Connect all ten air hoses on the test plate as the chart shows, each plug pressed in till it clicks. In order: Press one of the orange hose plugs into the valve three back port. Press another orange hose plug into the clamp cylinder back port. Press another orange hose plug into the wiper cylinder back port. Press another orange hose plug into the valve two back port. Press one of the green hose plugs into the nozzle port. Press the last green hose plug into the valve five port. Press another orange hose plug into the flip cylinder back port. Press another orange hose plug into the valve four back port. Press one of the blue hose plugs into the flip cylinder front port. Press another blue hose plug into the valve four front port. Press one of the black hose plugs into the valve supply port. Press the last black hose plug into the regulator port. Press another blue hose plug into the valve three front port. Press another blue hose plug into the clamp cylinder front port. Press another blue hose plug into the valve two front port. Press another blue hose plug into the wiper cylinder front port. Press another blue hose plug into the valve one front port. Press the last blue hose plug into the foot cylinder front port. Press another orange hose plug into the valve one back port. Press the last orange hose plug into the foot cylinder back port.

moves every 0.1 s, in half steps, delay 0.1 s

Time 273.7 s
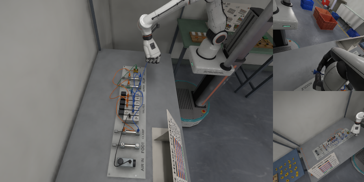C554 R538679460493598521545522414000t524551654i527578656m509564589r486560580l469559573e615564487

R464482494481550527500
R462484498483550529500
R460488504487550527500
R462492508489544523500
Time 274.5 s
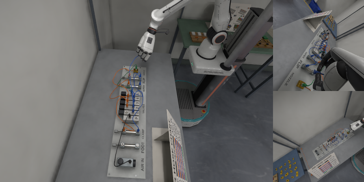C554 R522675460473595514483509402000t524551654i527578656m509564589r486560580l469560572e629557491

Rt502508497i501492496l500500499
R502498500500498502500t502506498i501493497
B500501500
Rt501507497l501500500 B501504500
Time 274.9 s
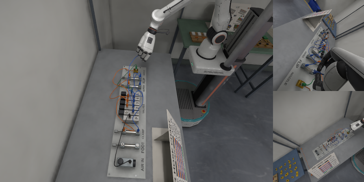C554 R522675460472595514483509402000t525551655i527578656m509564589r486561579l468560572e629556491

B502510500
B503516500
B504521501
B504526501
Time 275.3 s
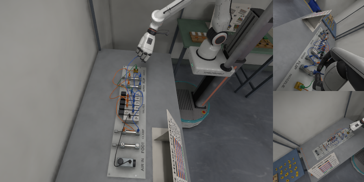C554 R521675455471595514483509402000t525551655i527578657m509564589r486561579l469560572e628556485

B505532500
B507538500
B508543501
B508546501
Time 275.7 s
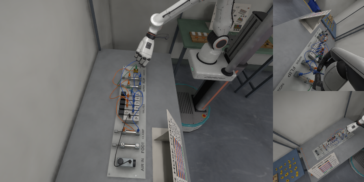C554 R518675440471595514483509402000t525551655i527578657m509564589r486561579l469560572e624556469

B509550501
B510555501
B510559501
B511562501
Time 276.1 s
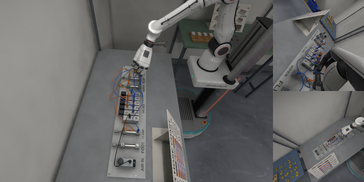C554 R513675417471595514483509402000t525551655i527578657m509564589r486561579l469560572e619556445

B512564501
B512566501
B512569501
B513571501
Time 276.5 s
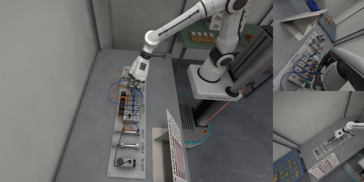C554 R507675388471595514484509402000t525551655i527578657m509564589r486561579l469560572e613556416

B513573501
B513573501
B513571501
B512570501
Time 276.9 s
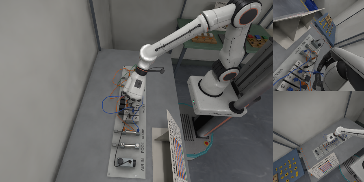C554 R500675355471595514484509402000t525551655i527578657m509564589r486561579l469560572e606556384

B512570501
B512569501
B512566501
B512564501
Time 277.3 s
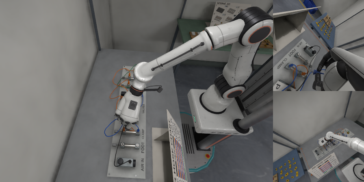C554 R494675324471595514484510402000t525551655i527578657m509564589r486561579l469560572e599556354

B511562501
B510560501
B510557501
R502498502 B510553501
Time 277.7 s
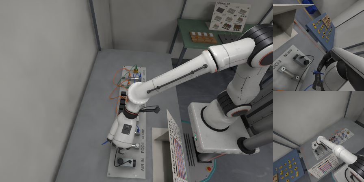C554 R488675297471595514485509402000t525551655i527578657m509564589r486561579l469560572e594556327

B509548500
B508544500
B507538501
B506534501
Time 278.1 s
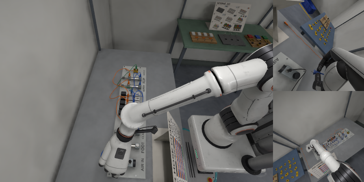C554 R484675276471595514485510402000t525551655i527578657m509564589r486561579l469560572e590556308

B505529500
B504524500
B503518500
B502511500
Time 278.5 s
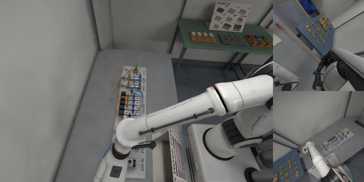C554 R481675264471595514485510402000t525551655i527578657m509564589r486561579l469560572e588556297

B501506500
hold
hold
hold
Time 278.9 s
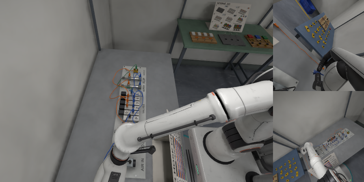C554 R481675262471595514485510402000t525551655i527578657m509564589r486561579l469560572e587556295

hold
R483498511497520510500
R462498521497540518500
R456500533498550522500t502508497i501493496
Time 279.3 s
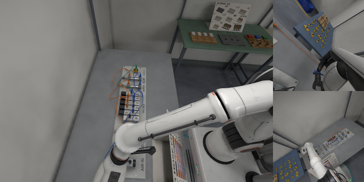C554 R478675263469594516474507404000t525551655i527578657m509564589r486561579l469560572e589556295

R453500541500556524500t502509496i501491495
R458500551502556522500t502511495i501490494
R462500557506558523500t502513495i502488493
R471502564511558521500t503514494i503487492
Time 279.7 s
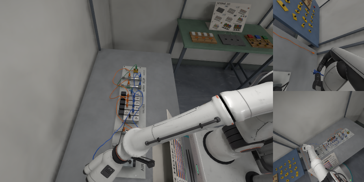C554 R467676274464589530437500423000t525551655i526578657m509564589r486561579l469560572e590556294

R481504571513560517500t503515493i503486491
R493504574515560513500
R504510581519562511500
R517510575522560508500
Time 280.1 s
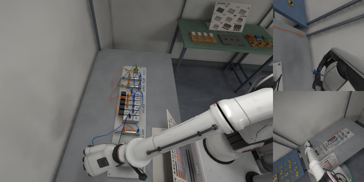C554 R464677291474582551409497458000t526551655i526578656m509564589r486561579l469560572e586557291

R527512572520562505500
R535512567520562503500
R544514561522562502500
R552516552520562497500
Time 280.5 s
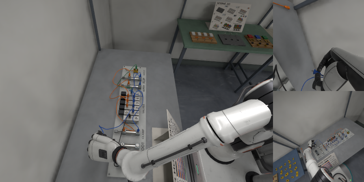C554 R471680307500574567400497503000t526551655i526578656m509564589r486561579l469560572e577562286

R557516544518562495500
R562516536518564495500
R564518529517564493500
R565520517515562493500
